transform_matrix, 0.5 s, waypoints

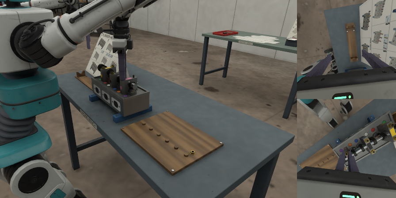R 393 -151 178, 0 0 -100, 77 63 0, 12. L 443 324 215, 0 0 -100, 99 -15 0, 128. Base. Camera -178 -865 504, 65 63 -43, 70 -71 1
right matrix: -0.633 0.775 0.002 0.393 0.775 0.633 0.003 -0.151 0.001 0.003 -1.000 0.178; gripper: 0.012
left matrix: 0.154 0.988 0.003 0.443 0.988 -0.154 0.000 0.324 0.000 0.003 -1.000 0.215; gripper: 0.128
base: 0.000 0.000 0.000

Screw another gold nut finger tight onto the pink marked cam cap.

right matrix: 0.050 0.999 -0.001 0.393 0.999 -0.050 -0.001 -0.150 -0.001 -0.001 -1.000 0.178; gripper: 0.008
left matrix: 0.154 0.988 0.001 0.443 0.988 -0.154 0.000 0.324 0.000 0.001 -1.000 0.215
